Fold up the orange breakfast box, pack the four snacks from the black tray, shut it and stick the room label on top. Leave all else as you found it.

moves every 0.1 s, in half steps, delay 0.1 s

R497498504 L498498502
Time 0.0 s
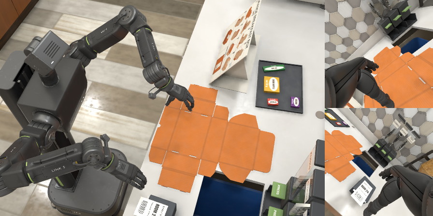C556 R464786373500600500597500478081t513490603i518589604m503590605r489590602l476588586e368750359 L507801458500600500403500523081t513510603i518411604m503410605r489410602l476412586e459754536

R497494504 L498496502
R498486502e504486501 L497486504e502488498
R498472502e504472501 L497472504e502474500
R498456502e504456501 L497454504e502458500
R497442504e504446503 L497442504e500448498
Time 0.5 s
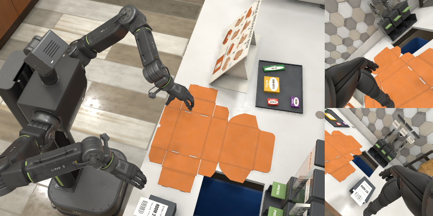C556 R464783373500600500597500478081t513490603i518589604m503590605r489590602l476588586e368747359 L507798458500600500403500523081t513510603i518411604m503410605r489410602l476412586e459750536

R497432504e503440505 L499432504e498444498
R497434504e504442503 L500436502e500446498
R499438504e504444501 L500440502e500446498
R500444502e504444501 L498444502e502446498
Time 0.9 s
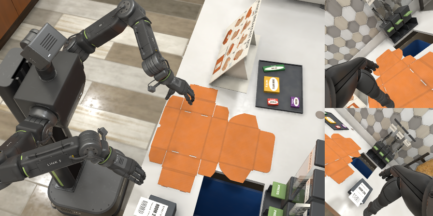C556 R464772374500600500597500478081t513490603i518589604m503590605r489590602l476588586e368737360 L507788458500600500403500523081t513510603i518411604m503410605r489410602l476412586e459741536

R500444502e504444501 L498444502e500446498
R498444502e502444500 L497444504e500448498
R497444504e502446500 L497446504e500448498
R497446504e502446500 L497446504e502448498
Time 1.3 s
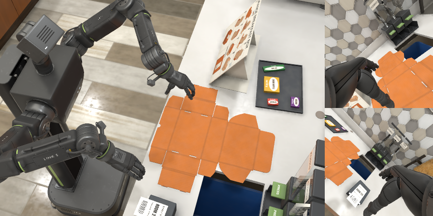C556 R464763373500600500597500478081t513490603i518589604m503590605r489590602l476588586e368728360 L507779458500600500403500523081t513510603i518411604m503410605r489410602l476412586e459732536

R497446504e502446500 L497446504e502448498
R498446502e502446500 L498446502e502448498
R498448502e502446500 L500448502e502448498
R497448504e502446500 L498450502e502448498
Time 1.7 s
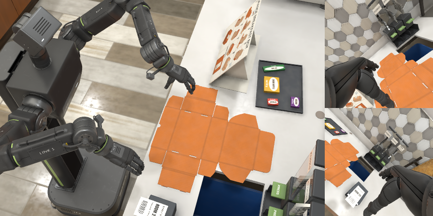C556 R464755373500600500597500478081t513490603i518589604m503590605r489590602l476588586e368720360 L507770458500600500403500523081t513510603i518411604m503410605r489410602l476412586e459723536

R497454504e502448498 L497456504e502450498
R497464504e502458498 L497466504e504460499
hold
hold
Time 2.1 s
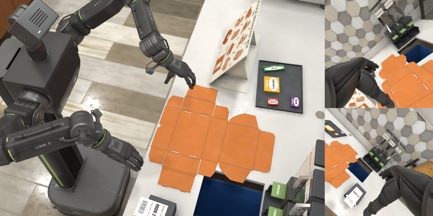C556 R464748373500600500597500478081t513490603i518589604m503590605r489590602l476588586e368712359 L507763458500600500403500522081t513510603i518411604m503410605r489410602l476412586e459716536

hold
hold
hold
hold
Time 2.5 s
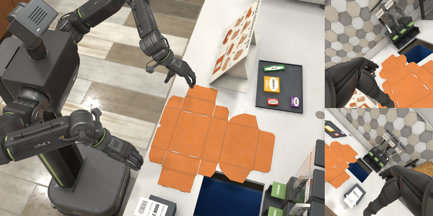C556 R464747373500600500597500478081t513490603i518589604m503590605r489590602l476588586e368712359 L507763458500600500403500523081t513510603i518411604m503410605r489410602l476412586e459716536

B503504499
B509513496
B517525492
B525537488
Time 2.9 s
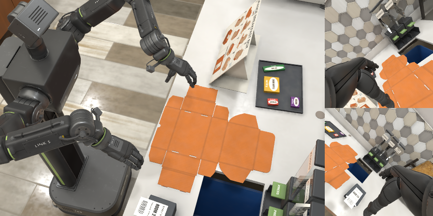C556 R465747374501600501597500477081t513490603i518589604m503590605r489590602l476588586e370712361 L509762458500600501403500523081t513510603i518411604m503410605r489410602l476412586e462716537

B531544486
B533547485
B532546485
B528541487
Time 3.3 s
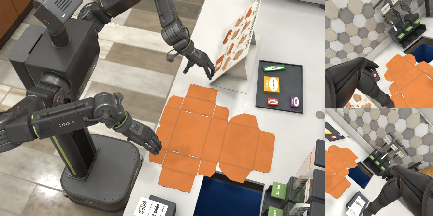C556 R480747388500600500596500473081t513490603i518589604m503590605r489590602l476588586e382711376 L528763470499600500404500527081t513510603i518411604m503410605r489410602l476412586e480716548

B522531490
B514519494
hold
hold
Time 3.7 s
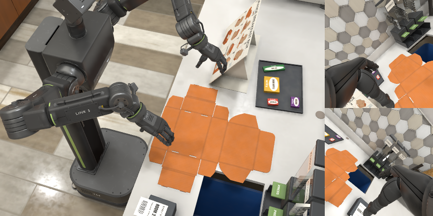C556 R488747394500600500595500470081t513490603i518589604m503590605r489590602l476588586e390713386 L538763475500600500405500530081t513510603i518411604m503410605r489410602l476412586e495715556

hold
hold
hold
hold
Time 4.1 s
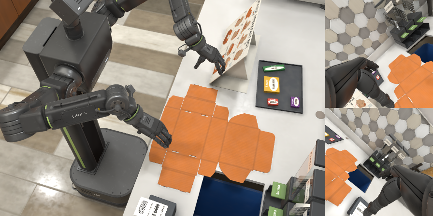C556 R486747393500600500595500470081t513490603i518589604m503590605r489590602l476588586e391712386 L536763474500600500405500530081t513510603i518411604m503410605r489410602l476412586e495715555

hold
hold
hold
L496498501
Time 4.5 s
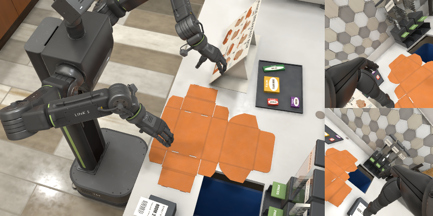C556 R487747393500600500595500470081t513490603i518589604m503590605r489590602l476588586e390712386 L537763474500600500405500530081t513510603i518411604m503410605r489410602l476412586e495715555

R495500493500502498500
R493506472503508496500
R484514444505514495500e478526486
R472526413507522493500e467540480
